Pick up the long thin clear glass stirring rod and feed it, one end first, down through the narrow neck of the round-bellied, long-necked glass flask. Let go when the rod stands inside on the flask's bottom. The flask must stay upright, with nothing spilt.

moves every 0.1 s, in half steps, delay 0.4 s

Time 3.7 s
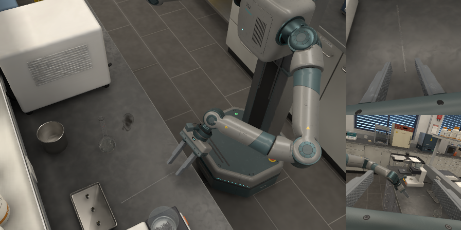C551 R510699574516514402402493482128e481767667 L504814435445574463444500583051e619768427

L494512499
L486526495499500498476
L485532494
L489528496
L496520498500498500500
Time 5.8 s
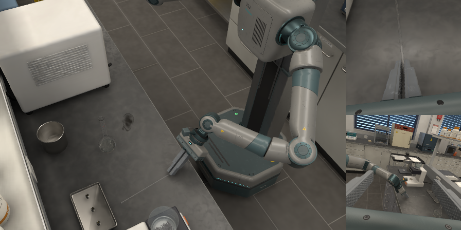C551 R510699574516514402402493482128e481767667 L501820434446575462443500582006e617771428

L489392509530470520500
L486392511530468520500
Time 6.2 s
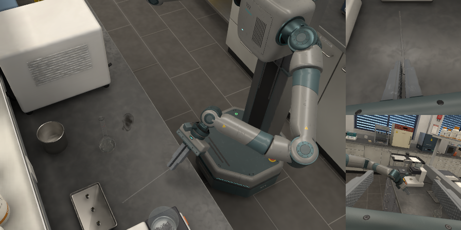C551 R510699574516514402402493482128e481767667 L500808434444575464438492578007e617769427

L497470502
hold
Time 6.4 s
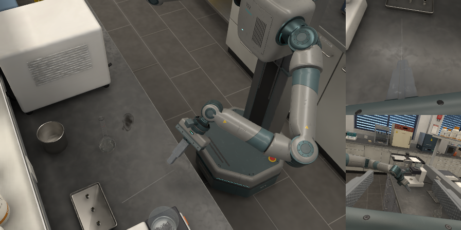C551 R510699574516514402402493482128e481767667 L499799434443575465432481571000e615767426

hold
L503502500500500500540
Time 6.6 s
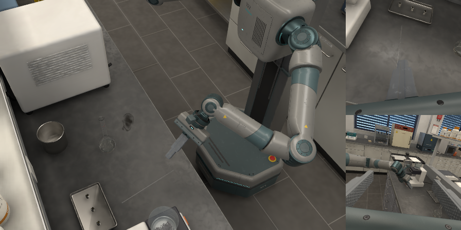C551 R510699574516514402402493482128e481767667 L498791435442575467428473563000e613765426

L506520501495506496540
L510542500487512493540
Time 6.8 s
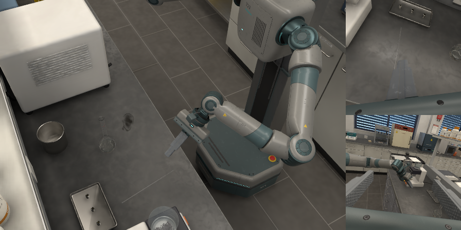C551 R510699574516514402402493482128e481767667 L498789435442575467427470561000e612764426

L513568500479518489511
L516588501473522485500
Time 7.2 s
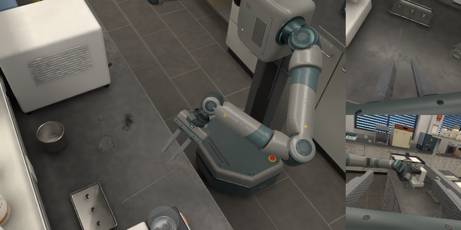C551 R510699574516514402402493482128e481767667 L498791435442575467427472563043e612764426

L512584499475522484500
L507570499483516488481
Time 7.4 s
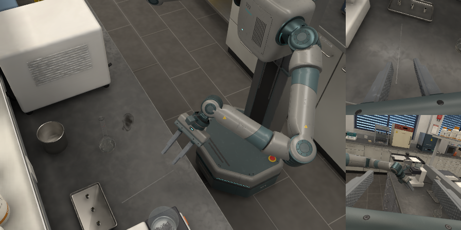C551 R510699574516514402402493482128e481767667 L499797435443575465430478568045e613765426

L506554501
L504540502
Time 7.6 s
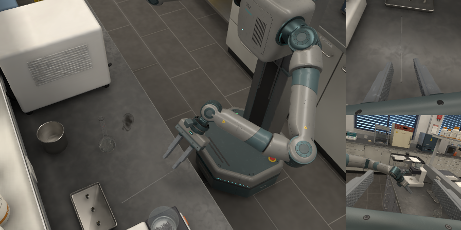C551 R510699574516514402402493482128e481767667 L500805435445575463434488575045e614768427

L503526500
L503518500
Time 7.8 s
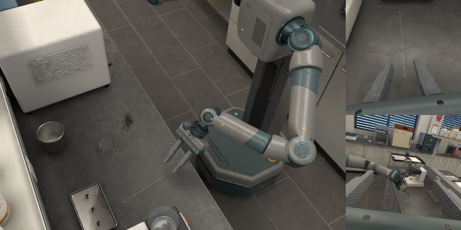C551 R510699574516514402402493482128e481767667 L501813435446575461439497579045e615769427

hold
hold
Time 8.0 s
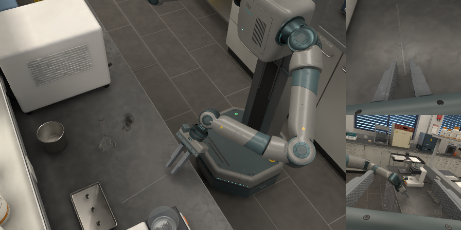C551 R510699574516514402402493482128e481767667 L501817435446575461441500581026e615771428

hold
L501498502500500500474
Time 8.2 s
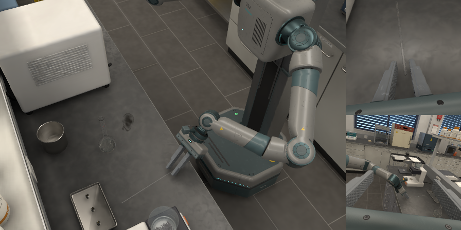C551 R510699574516514402402493482128e481767667 L501820435446575461441500581026e616772429

hold
hold
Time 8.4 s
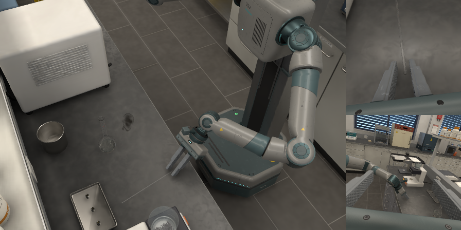C551 R510699574516514402402493482128e481767667 L501821435446575461441500581026e616773429

hold
hold
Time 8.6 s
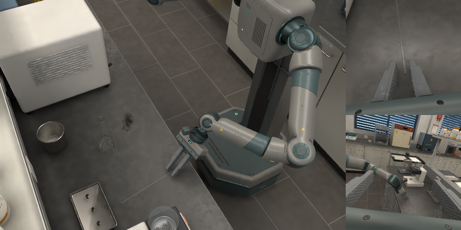C551 R510699574516514402402493482128e481767667 L501821435446575461441500581026e616773429

hold
L503486500
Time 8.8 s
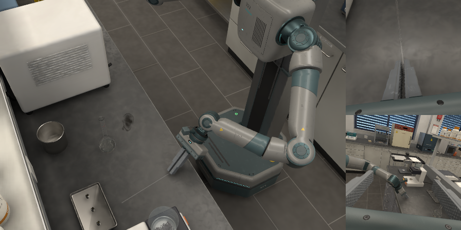C551 R510699574516514402402493482128e481767667 L501821435446575461441500581006e616773429

L503472500
L501448502504496505500
L500428503509490508500
L495410504518482514500
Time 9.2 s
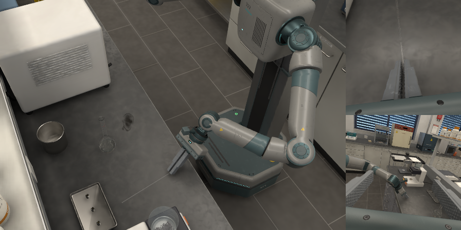C551 R510699574516514402402493482128e481767667 L501821435447575461441500581006e616773429

L494398505526474518500
L491392507530470520500
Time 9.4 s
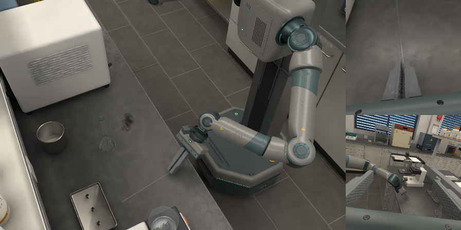C551 R510699574516514402402493482128e481767667 L501818435446575461441500581006e616772428

L486390508532470521500
L483392511530470520500
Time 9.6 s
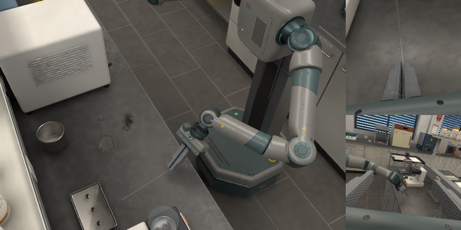C551 R510699574516514402402493482128e481767667 L501812435446575461438496579006e616770428

L480394510530470520500
L477394513532470521500
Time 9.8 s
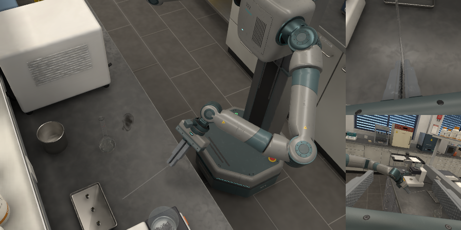C551 R510699574516514402402493482128e481767667 L500804435445575463433486573006e615768427

L474396515533470520500
L472398516533468520500
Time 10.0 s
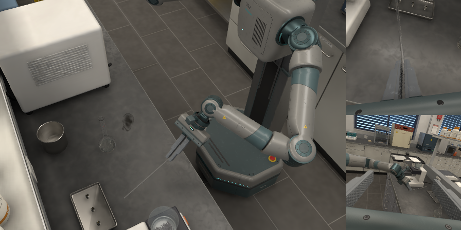C551 R510699574516514402402493482128e481767667 L499795436443575465428476565006e613766426

L469398516532470518500
L468400517532470518500e432482517
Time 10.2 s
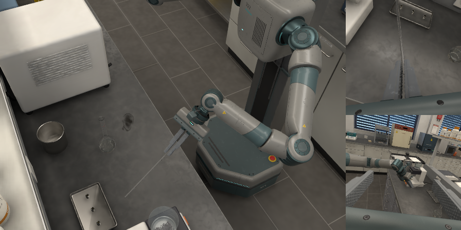C551 R510699574516514402402493482128e481767667 L497786437442574467424466556006e610764426

L466402519533470517500
L465406520533470517500
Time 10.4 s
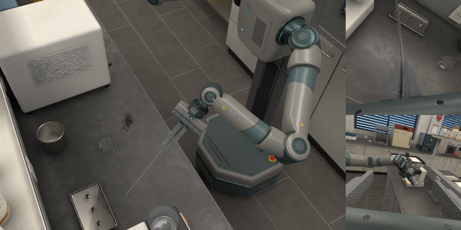C551 R510699574516514402402493482128e481767667 L495777438441574469422457545006e607762426

L462406519533470517500
L460410521533470517500
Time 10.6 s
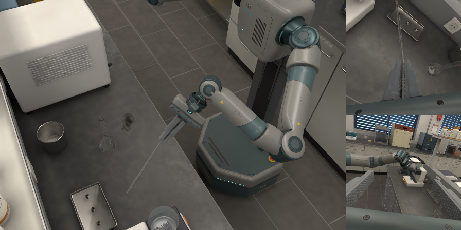C551 R510699574516514402402493482128e481767667 L492769439439574470421449534006e602760427

L459410519533470517500
L457414520535470516500
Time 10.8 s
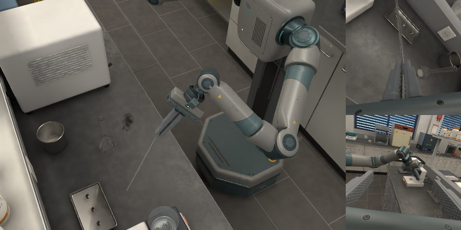C551 R510699574516514402402493482128e481767667 L489761441438574472421442521006e596759429

L456416521535470516500e434454526
L456420521534470514500e442444522
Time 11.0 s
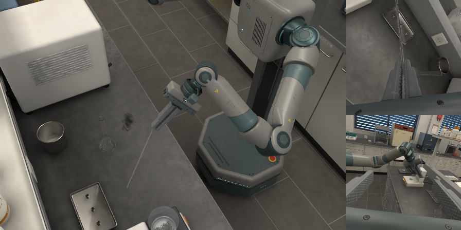C551 R510699574516514402402493482128e481767667 L485753442437573474423437509006e590756430

L454422523534470514500e449448522
L454424523537470515500
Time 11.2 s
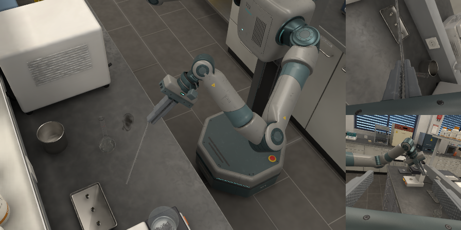C551 R510699574516514402402493482128e481767667 L482746444436573476426433495006e584754432

L454428523537470515500
L454432523537470515500
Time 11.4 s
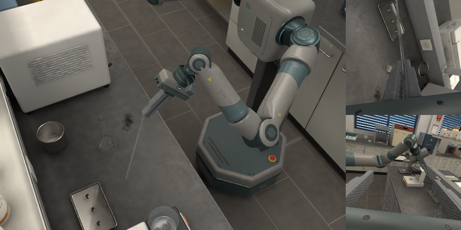C551 R510700574516514402402493482128e481767667 L478739445435572478430431482006e578750434

L453436524535472513500
L453440524535472513500
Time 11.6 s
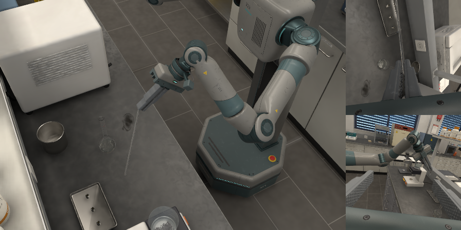C551 R510699574516514402402493482128e481767667 L474733447434572479435431469006e574745436

L453442524537472512500
L454448523537470512500
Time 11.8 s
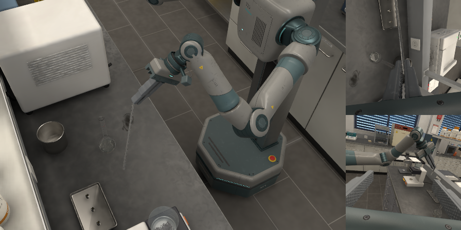C551 R510699574516514402402493482128e481767667 L470727449433572481441433456006e569742439

L454452523537470512500
L454456523536472510500
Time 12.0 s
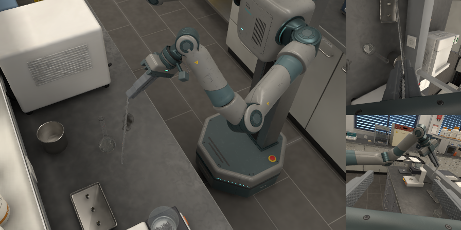C551 R510700574516514402402493482128e481767667 L465722451432571483447436444006e565739442

L454460523537472509500
L454462523537472509500
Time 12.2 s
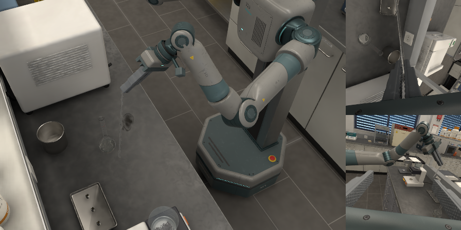C551 R510700574516514402402493482128e481767667 L461717453431570485454441433006e560736445

L456468521539472511500
L457474520539472511500
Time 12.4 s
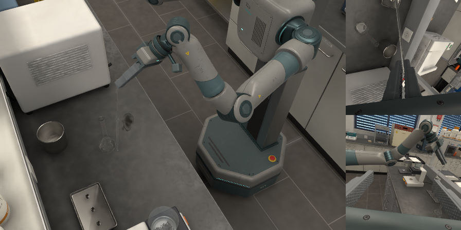C551 R510699574516514402402493482128e481767667 L457714455430570487462448424006e556733449

L459478519539472508500
L459484519539472508500
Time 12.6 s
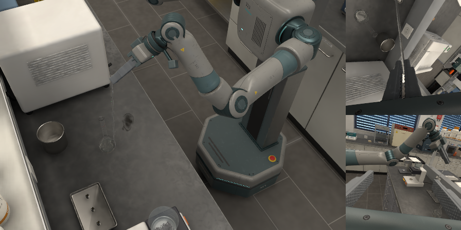C551 R510699574516514402402493482128e481767667 L453710457429570489470456416006e552731452

L462488519539472508500
L467496516535474506500
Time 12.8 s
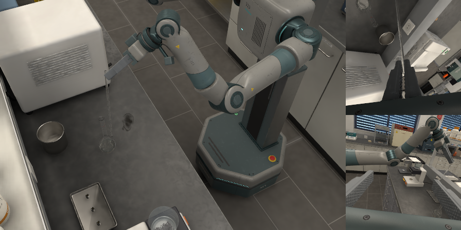C551 R510700574516514402402493482128e481767667 L449708459428569491478465409006e549729456

L471498515531478504500
L476502511522484503500
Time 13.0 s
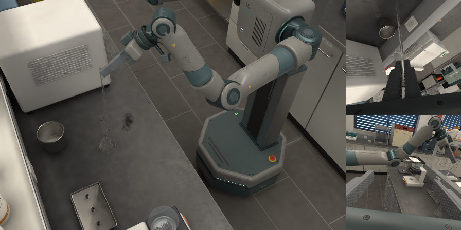C551 R510699574516514402402493482128e481767667 L445706460427568493487475404006e547728459

L479504512515490503500
L485504507
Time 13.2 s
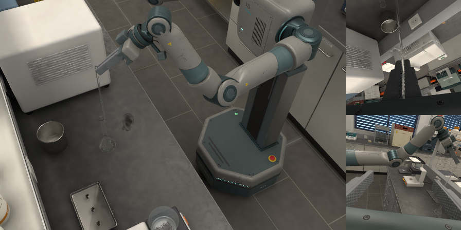C551 R510700574516514402402493482128e481767667 L441705462426567494495486401006e544727462

hold
hold
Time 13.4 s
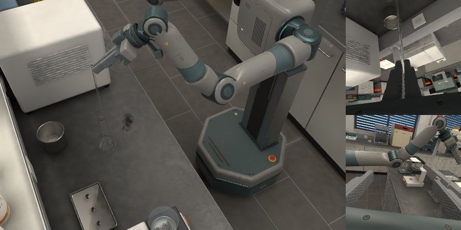C551 R510700574516514402402493482128e481767667 L438706463426567496501495400006e542727465

hold
hold
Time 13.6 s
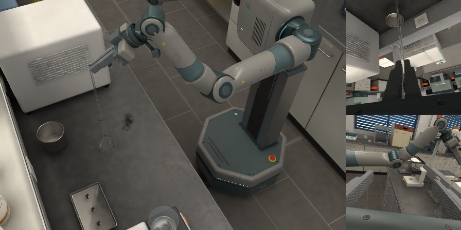C551 R510700574516514402402493482128e481767667 L436706464425567496504499400006e541726466

hold
hold
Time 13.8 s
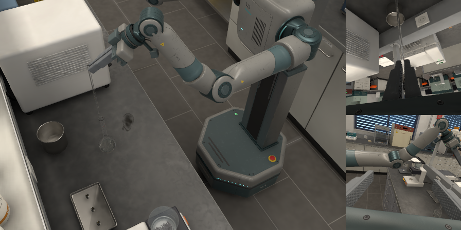C551 R510700574516514402402493482128e481767667 L435707464425566497504500400006e541727467

L506498498
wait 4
L504506499502500499500
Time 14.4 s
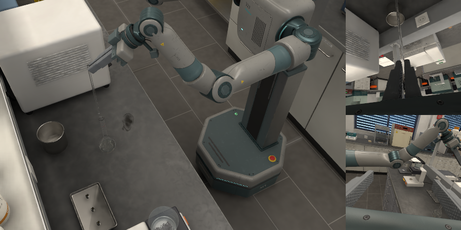C551 R510700574516514402402493482128e481767667 L435707464425566496504500400006e541727467

L504516499
L504526499
L504530499
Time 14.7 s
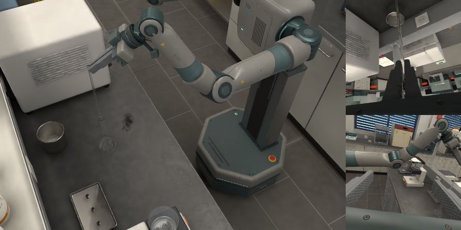C551 R510699574516514402402493482128e481767667 L436707464425566497504500400006e541727467

L504536499
L504542499
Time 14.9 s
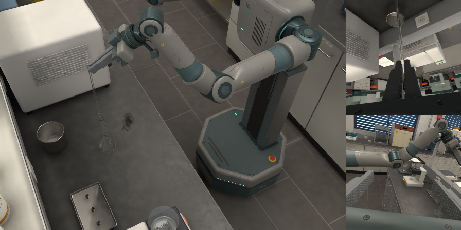C551 R510699574516514402402493482128e481767667 L436707464425566497504500400006e541727467

L504556499
L504570499
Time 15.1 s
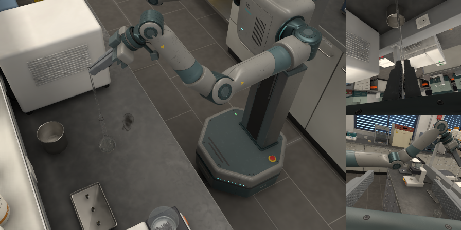C551 R510700574516514402402493482128e481767667 L436710464426567497504500400006e541729467

L504588499
L504602499
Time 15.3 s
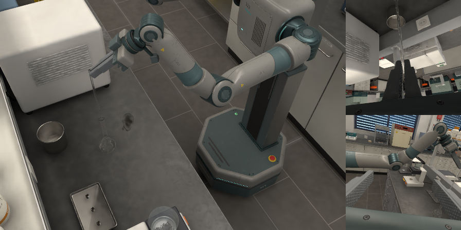C551 R510700574516514402402493482128e481767667 L436713464426567497504500400006e541731466

L504612499
L503616500
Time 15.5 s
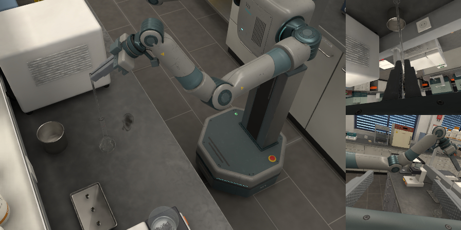C551 R510699574516514402402493482128e481767667 L436718464426567497504500400006e542735466

L503616500
L503612500
